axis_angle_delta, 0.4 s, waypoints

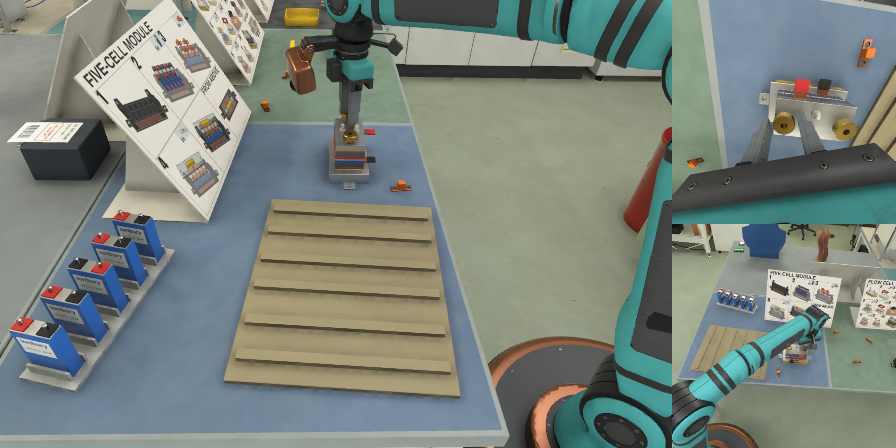R 505 -516 99, 0 0 -100, -24 97 0, 35. Base. Camera 653 341 541, -11 -75 -65, -99 13 2

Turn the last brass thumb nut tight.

position: 0.0 0.0 0.0; rotation: 0.01 0.00 1.00 54.4
base: 0.0 0.0 0.0
